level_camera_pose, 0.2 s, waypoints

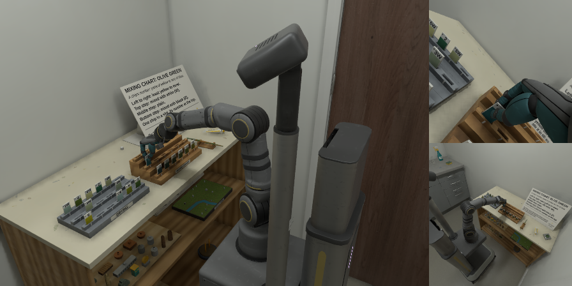R -270 651 1138, -14 99 7, -86 -16 48, 0, tips 13 35 104, 18 44 105, 6 44 105. Base. Camera 1535, -1 46 89, 100 3 0
R433663534486599507414484548000t500500500i500500500m500500500 B500500500

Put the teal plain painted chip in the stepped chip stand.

R432664534t504532481i497476486m498488493
